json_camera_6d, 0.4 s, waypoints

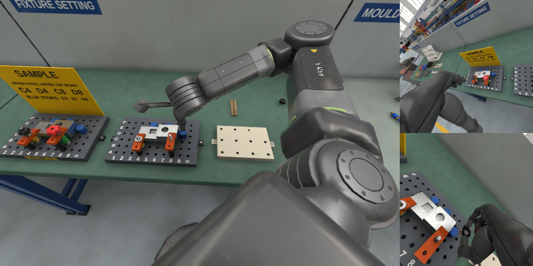R -63 -35 557, -1 62 79, -16 -78 61, 11, tips 17 28 107, 18 64 108, 6 45 62, -10 42 56, -22 42 51. L -397 -57 187, -1 62 78, 62 62 -48, 96, tips 15 12 123, 21 -106 124, 4 -106 125, -13 -107 122, -28 -104 102. Base. Head -38 51. Camera 544, 1 -62 -79
{"right": {"position": [-0.063, -0.035, 0.557], "rotation": [-0.986, 0.126, -0.107, -0.165, -0.778, 0.606], "gripper": 0.011, "thumb": [0.017, 0.028, 0.107], "index": [0.018, 0.064, 0.108], "middle": [0.006, 0.045, 0.062], "ring": [-0.010, 0.042, 0.056], "little": [-0.022, 0.042, 0.051]}, "left": {"position": [-0.397, -0.057, 0.187], "rotation": [0.785, -0.482, 0.389, 0.619, 0.619, -0.483], "gripper": 0.096, "thumb": [0.015, 0.012, 0.123], "index": [0.021, -0.106, 0.124], "middle": [0.004, -0.106, 0.125], "ring": [-0.013, -0.107, 0.122], "little": [-0.028, -0.104, 0.102]}, "base": [0.000, 0.000, 0.000], "head": [-0.666, 0.894]}

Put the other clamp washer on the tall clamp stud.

{"right": {"position": [-0.102, 0.002, 0.543], "rotation": [-0.999, -0.039, 0.024, 0.045, -0.783, 0.620], "gripper": 0.000, "thumb": [0.017, 0.032, 0.105], "index": [0.018, 0.057, 0.105], "middle": [0.006, 0.045, 0.062], "ring": [-0.011, 0.042, 0.056], "little": [-0.021, 0.041, 0.051]}, "left": {"position": [-0.399, -0.057, 0.187], "rotation": [0.785, -0.482, 0.388, 0.619, 0.619, -0.483], "gripper": 0.096, "thumb": [0.015, 0.012, 0.123], "index": [0.021, -0.106, 0.124], "middle": [0.004, -0.106, 0.125], "ring": [-0.013, -0.107, 0.122], "little": [-0.028, -0.104, 0.102]}, "base": [0.000, 0.000, 0.000], "head": [-0.667, 0.894]}
